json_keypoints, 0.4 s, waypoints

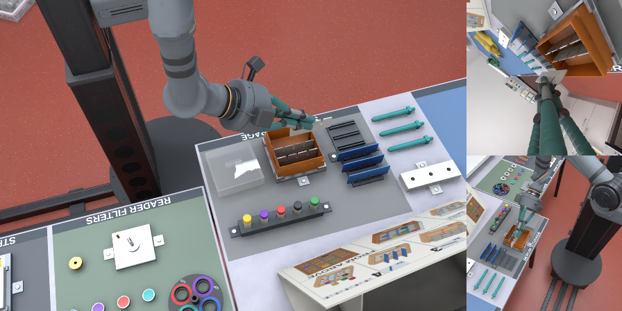R 342 -373 105, 81 0 -59, -59 -1 -81, 2. Camera 88 -939 924, 8 54 -84, 97 -24 -6
{"arm": {"points": [244.9, -373.2, 175.9, 348.5, -373.0, 114.3, 335.3, -373.4, 96.2]}}

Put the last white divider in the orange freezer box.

{"arm": {"points": [203.6, -364.2, 166.5, 306.4, -362.2, 103.8, 294.4, -362.6, 87.5]}}
